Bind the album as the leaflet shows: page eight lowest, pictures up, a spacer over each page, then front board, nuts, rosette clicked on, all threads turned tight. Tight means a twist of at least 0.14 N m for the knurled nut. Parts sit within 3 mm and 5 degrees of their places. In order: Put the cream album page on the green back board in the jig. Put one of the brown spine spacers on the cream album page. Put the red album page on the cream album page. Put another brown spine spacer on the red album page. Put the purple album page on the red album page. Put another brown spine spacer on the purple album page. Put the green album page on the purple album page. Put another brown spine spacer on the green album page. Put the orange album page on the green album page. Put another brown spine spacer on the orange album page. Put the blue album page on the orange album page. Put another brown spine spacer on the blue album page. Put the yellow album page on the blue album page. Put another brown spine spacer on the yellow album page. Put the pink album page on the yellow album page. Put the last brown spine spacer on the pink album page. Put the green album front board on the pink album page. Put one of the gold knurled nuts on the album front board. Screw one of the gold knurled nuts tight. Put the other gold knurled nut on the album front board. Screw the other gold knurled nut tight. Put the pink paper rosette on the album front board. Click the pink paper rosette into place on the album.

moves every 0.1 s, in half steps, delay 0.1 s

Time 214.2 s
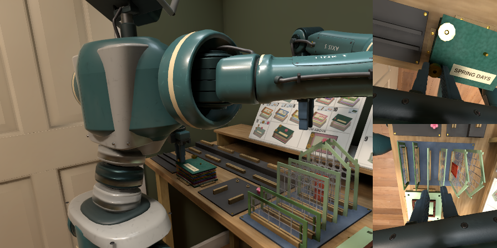C511 R575539403500600500570500572022e583504331 L487587487501600500542500409022e423510519

L499500501501618501500
L499500501501620501500
L499502501501620501500e513484501
L500502503501618501500
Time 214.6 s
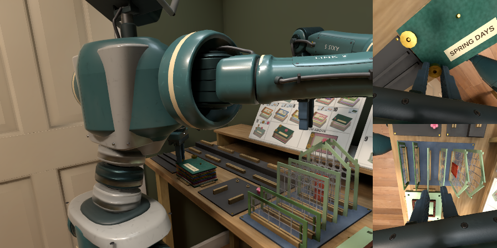C511 R575539403500600500570500572022e583504331 L487587487501600499455500411022e424507520

L500502503501618501500
L500502503501618501500
L500502503503618500500e509486502
L500502503503620500500
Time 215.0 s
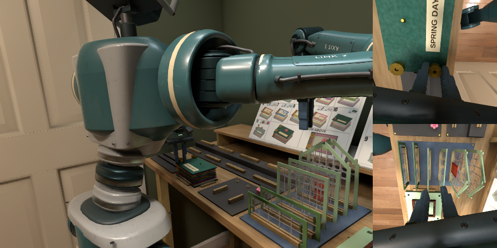C511 R575539403500600500570500572022e583504331 L487587487500600499402500479022e425504520

L500502503501620501500
L500502503501618501500
L500502503501620501500e514484499
L501502501501612501500
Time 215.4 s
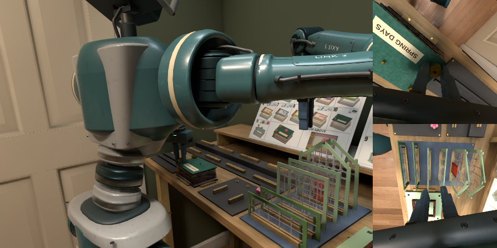C511 R575539403500600500570500572022e583504331 L486587487500600499422501563022e427501520

L501502501501568501500
L501502501503524500500
hold
hold
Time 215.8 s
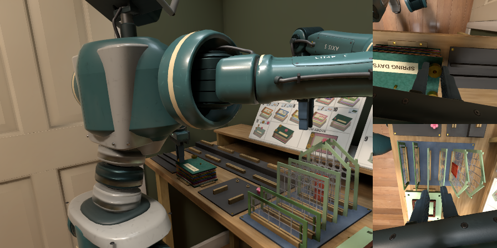C511 R575539403500600500570500572022e583504331 L486588487500600500465500594022e428499520

L501500501500450500510
L501500501500402500500
L500500500501384499500e499512499
L500500500501382499500
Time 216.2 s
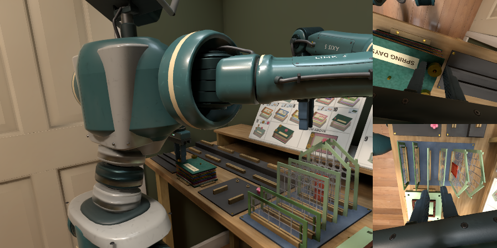C511 R575539403500600500570500572022e583504331 L487588487500600499435500576032e427501520

L500500500500384500500
L500500500500384500500e497510500
L500500500501384499500
L500500500501382499500
